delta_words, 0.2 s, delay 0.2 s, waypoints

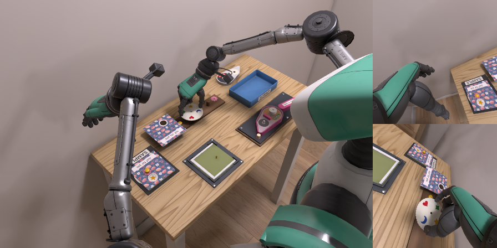R 11 835 856, -1 100 1, -86 -1 -52, 44, tips 15 6 124, 15 87 125, 6 44 67, -10 41 60, -21 40 54. L -187 617 566, 0 100 0, 81 0 -58, 96, tips 15 12 123, 21 -106 124, 4 -106 125, -13 -107 122, -28 -104 102. Base. Camera 1682, -1 73 68, 100 1 0

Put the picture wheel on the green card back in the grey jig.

R up 6 near 1 cw 1 close 15t500505500i500494500m500500500r500500500l500500500 L right 0 B500500500
